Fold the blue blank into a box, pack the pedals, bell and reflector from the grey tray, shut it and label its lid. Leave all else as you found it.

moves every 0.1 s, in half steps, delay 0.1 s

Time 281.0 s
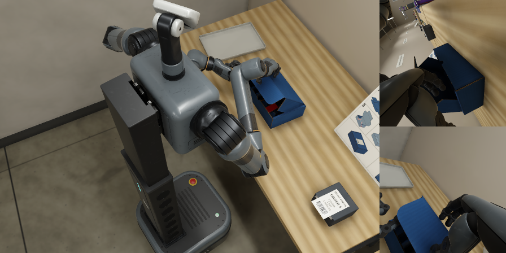C558 R563808505509599511566486574049t517515624i527581625m506578624r485574621e540798398 L539827534584532545454498589070t517497624i528410624m506410624r487460567e409770529

L511484556486492534500
L531478551488494535500
L547476548488496535500e563458559
L554476543488496535500e577456560
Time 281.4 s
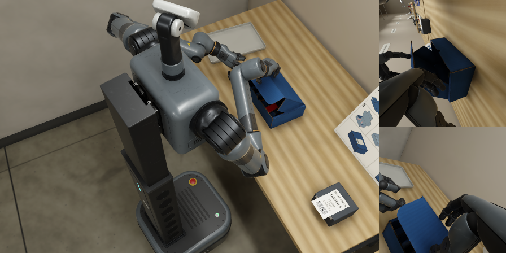C558 R563808505509599511566486574049t517514624i527581625m506578624r485574621e540798398 L542824546570555546449494586070t517497624i528410624m506410624r487460567e414761538

L559474543488498535500e588454556
L565476544485500533500e594470544
L576478541480502528500
L586488535475506521500
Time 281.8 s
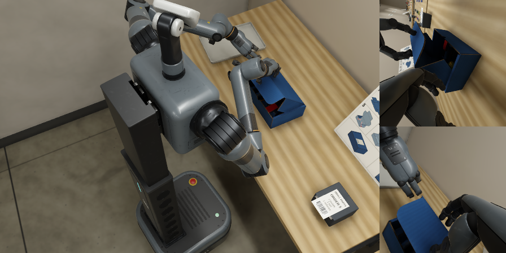C558 R563807505509599511566486574049t517514624i527581625m506578624r485574621e540797398 L555819556553574541449490585070t517497624i528410624m506410624r487460567e432753549

L597496530472510510500
L603504519470512504500
L600512504470510502500
L591522483472510501500
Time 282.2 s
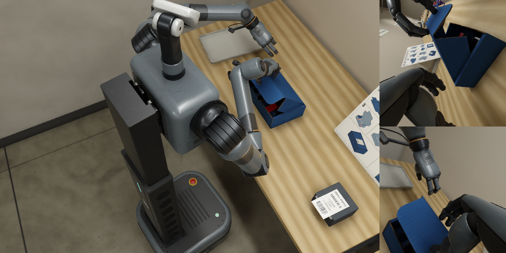C558 R563808505509599511566486574049t517514624i527581625m506578624r485574621e540797398 L576819561550584521456504590070t517497624i528410624m506410624r487460567e458759550

L574534456481508501500
L558542434487506502500
L550546425490504501500
L547546421490504501500
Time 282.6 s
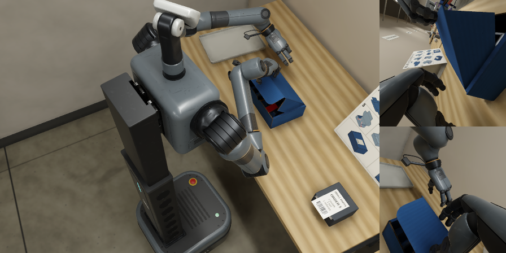C558 R563808505509599511566486574049t517514624i527581625m506578624r485574621e540797398 L591827549549587505461517591070t517497624i528410624m506410624r487460567e480764541

L548546419490504501500
L538544425490504501500e553508456
L517534443
L494524465497502501500
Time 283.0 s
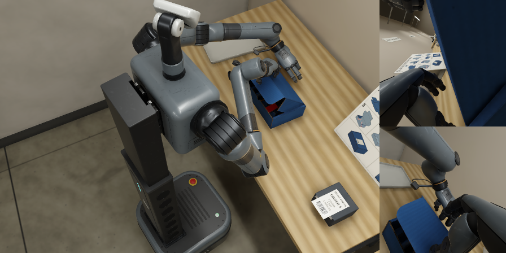C558 R563808505509599511566486574049t517514624i527581625m506578624r485574621e540797398 L600837533548587497464523591070t517497624i528410624m506410624r487460567e493768531

L476518480
L474514488
L485508494
hold
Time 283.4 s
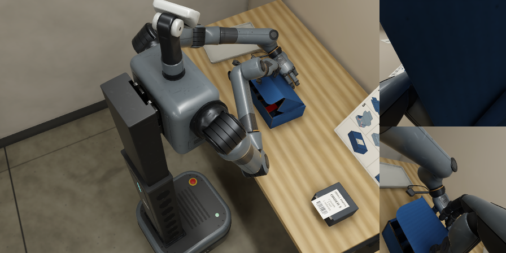C558 R563808505509599511566486574049t517514624i527580625m506578624r485574621e540798398 L596840529548587496464523591070t517497624i528410624m506410624r487460567e489771531

Ri500499500m500499500r500499500 L498502499500500500500
hold
hold
R502512496510500490500t500501500
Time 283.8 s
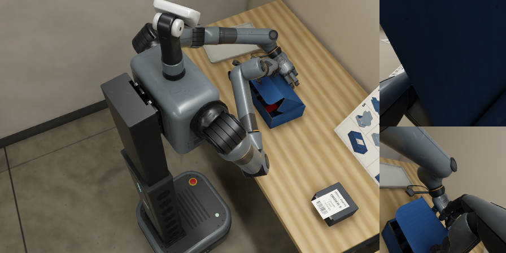C558 R563808505509599511566486574048t517514624i527580625m506577624r485573621e540798398 L596840529548587496464523590070t517497624i528410624m506410624r487460567e488771531

R502526492522500480500 Li500501501
R503534490527498476500t500498500i500502500m500504500r499508500
R506534494527498476500t499493500i501506500m500508500r499511500
R512534499522498480500t499492500i501507500r499511500 Lt501500500
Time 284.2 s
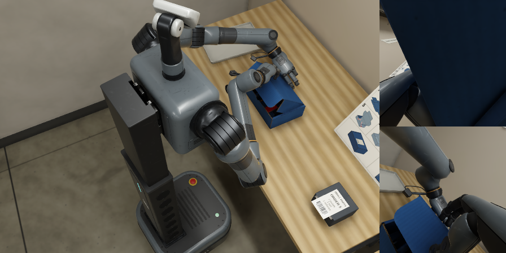C558 R564812504522594525562467571050t518514624i527580625m506579624r485577621e538799390 L596840529548587497464523590070t517497624i528410625m506410624r487460567e488771531

R519534506517498486500t499493500i500504500 Li500501500
R525534509t499496500 L497504501
R524534511497500501500
R514534508492500507500t499500500
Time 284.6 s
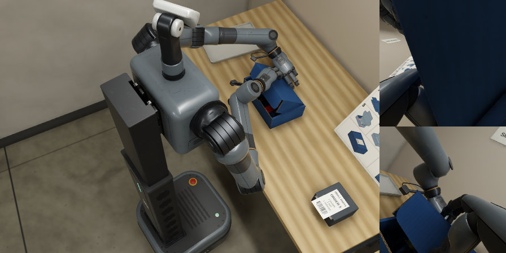C558 R568818505529590533559456568064t518505624i527586625m506585624r484585621e536800384 L596840529548587496464524590070t517497624i527410625m506410624r487460567e488771531

R504532505491500509500t498502500
R496530500488500509500t498503500i500499500 Li500501499
R490528497485500510500t498505500
R484526496481500515500t499506500e510498515
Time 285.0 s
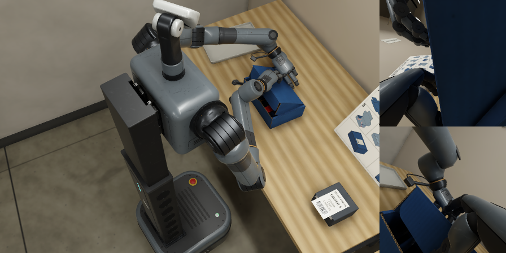C558 R568824505523594527562465570067t517503623i527587624m506585624r484585621e536800387 L596840529548587497464523590070t517497624i527411625m506410624r487460567e488771531

R480524496480500516500t499507500i500496501
R475520496480498516500t499508500
R470518497481498515500t499508500i499495501m500498500 Li500499500
R471520498486498509500t500506500i499494500
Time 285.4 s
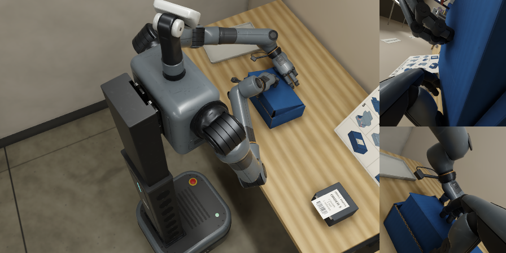C558 R563828504512598515565481574063t516508623i527588625m506587624r484585621e537799390 L596840529548588496464523590069t517497624i527411624m506410624r487460567e488771531

R477522497493498505500t501500500i499494500m500498500
R485526494499500502500t501498500
R491526495501500498500t501497500 Li500500501
R495518497501500498500
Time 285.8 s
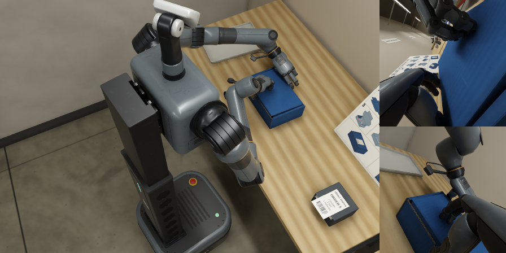C558 R559833503510599511565485574058t517510623i527584625m506585624r484585621e536800391 L596840529548588496464523590070t517496624i528410624m506410624r487460567e488771531

Li500500501
hold
Ri500499499
R500496500t500503500i500496499m500497500r500498500 L502496501t500497500m500503500
R502458496t500509500i499492500m500492500r501492500 L506462506t500491500i499507499m500509500
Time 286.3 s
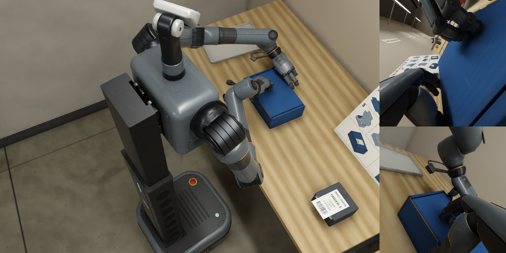C558 R559834503510599512565484574059t517509623i527582625m506586624r484585621e535800390 L596840529548588496464524590070t517496624i528409625m506410624r487460567e488771531

R504418488502502496500t500512500i499488500m500488500r501489500 L511424508t500488500i499510499m500512500
R507424463506508489500t500512500i500495500m500488500r501488500e505496473 L504406505502500501500t500488500i499510499m500512500
R510458431509514480500t500503500i500495500m500495500r500494499e495498438 L493412496503498506500t500497500m500505500
R515486408510518473500t500502500i500498500m500496500r500495499 L483432489506498515500t500498500i499505500m500503500
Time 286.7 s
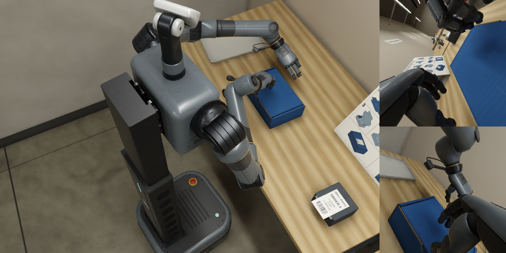C558 R560821498516598514567479571036t517521623i526573624m506573624r485573621e536800388 L597825530547588497464522590047t517485624i527419624m506423624r487460567e485767536

R518500399512520470500t500502500i500497500m500498500r500498500 L477456483508498523500t500498500i500505500m500501500e488458530
R519506397512520470500t500504500i500499500 L475476484510496528500t500497500
R517508398512520470500t500501500i500499500 L473486483509494530500t500494499m500504499r500500499
R517510398512520470500t500503500i500498500m500499500e474466402 L474490481510494533500t500499500m500501500r500500501
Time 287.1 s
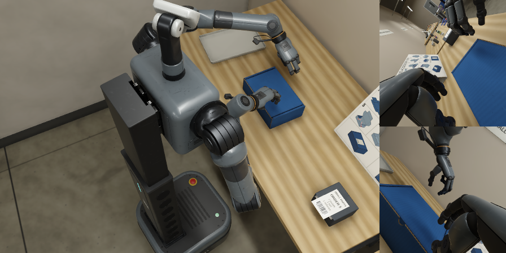C558 R564820477539591518569459559031t517523624i526570624m506571624r485571621e530798367 L592817527532595504458510590042t517483624i526424624m506425624r487460567e482759543

R517510398513520468500t501510498i499493499m500496499e481458408 L474490481511496531500t500495499i500502500m500502499r500500499
R519510394513520468500t500501500i500501500m500499500e484454416 L473490483511496531500t500501501i500500501m500498501r500500501
R520510392512520470500t500498500i500502500m500501500e487452423 L473490483512494532500t500501500
R520510392512518473500e492448430 L473490483512494532500
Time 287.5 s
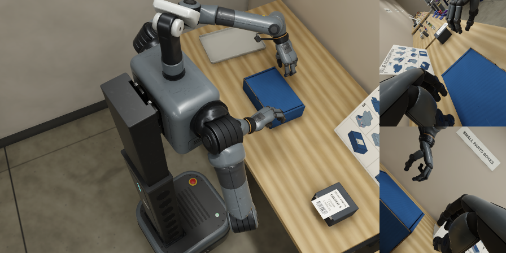C558 R568821454561578518565439545024t517528623i525568624m506568624r485571621e525790348 L585815523509599513454493588038t517480623i526425625m506426624r487460566e485753544

R519510390512516474500e496444436 L475492484511496531500
R521510389508516477500e499442443 L484494491506498519500
R521510389506514481500
R523508390506510485500
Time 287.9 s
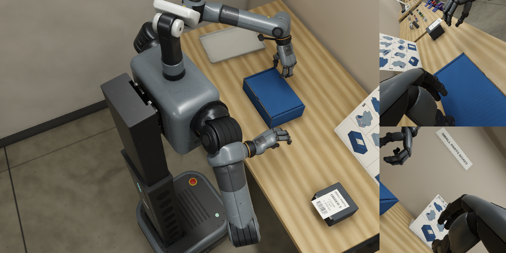C558 R573822431575564515557425532030t517524623i526570624m506570624r485571621e524778334 L580813521492598519454479586040t517481623i526425625m506425625r487460567e489748544

R521508389505508487500 L500502500500500500500
R524508388503508490500
R524508388502506492500
R524506388501506494500
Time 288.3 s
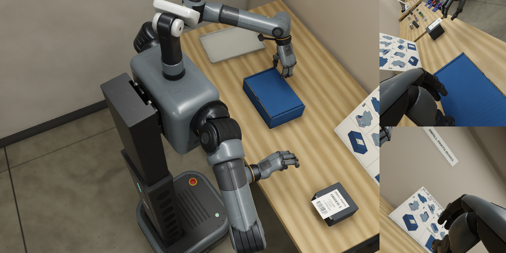C558 R578823407581557513552419527030t517524623i526570624m506570624r485571621e525764325 L580813521492598519454479586040t517481623i526425625m506425625r487460567e489748543

R523506390501506494500
R523506390503506495500e516446488
R521508389503504495500
R521508389501504494500
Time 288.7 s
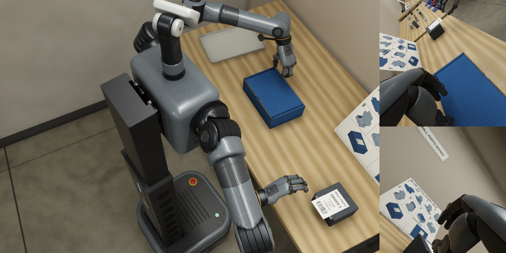C558 R582824383584553512550416524030t517524623i526570624m506570624r485571621e528750320 L580813521492598519454479586040t517481623i526425625m506425625r487460567e489748543

R522506396501506494500
R515504435
R505502478
hold
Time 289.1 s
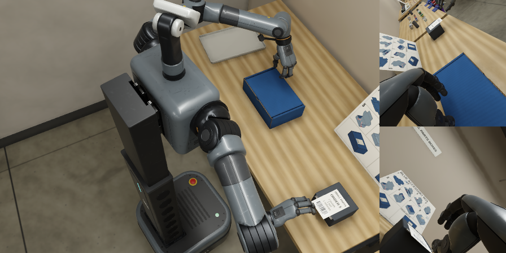C558 R586825365586550511547415522030t517524623i526570624m506570624r485571621e529743319 L580813521492598520454479586040t517481623i526425625m506425625r487460567e489748543

R499500502
hold
hold
hold
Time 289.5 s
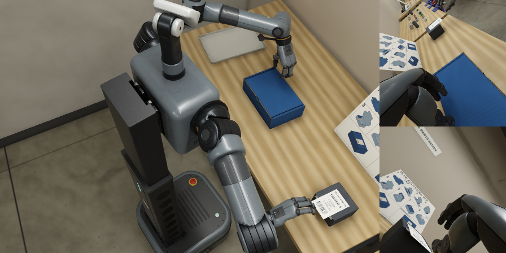C558 R586825366586550510547415522030t517524623i526570624m506570624r485571621e529743319 L580813521492598519454479586040t517481623i526425625m506425625r487460567e489748543

L501500498
R499500502
hold
hold
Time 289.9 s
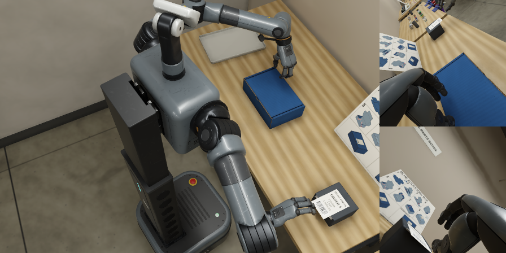C558 R586825366586550510547415522030t517524623i526570624m506570624r485571621e529743319 L580813521492598519454479586040t517481623i526425625m506425625r487460567e489748543

hold
R522524510
R544546519501500498500
R547548518 L500500500
R539536512
